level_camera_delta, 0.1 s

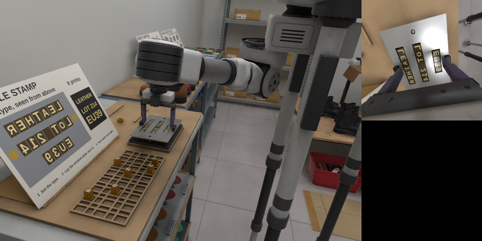R -62 425 908, 0 100 0, 97 0 -26, 101. Base. Camera 502, 3 42 91, 100 -6 0

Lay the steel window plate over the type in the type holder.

R501502500500500500509 B500500500
